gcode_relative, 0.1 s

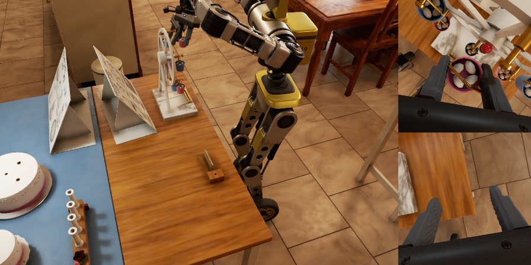R 440 -372 198, 43 9 -90, 19 -98 -1, 62. L 410 -75 351, 28 22 -93, 60 -80 -1, 39. Base. Camera 527 1218 1069, -11 -70 -70, -99 14 1

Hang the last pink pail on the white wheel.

T2 G91 G1 X6.7 Y-3.6 Z5.3 A-0.5 B-0.4 C0.2 S0.0
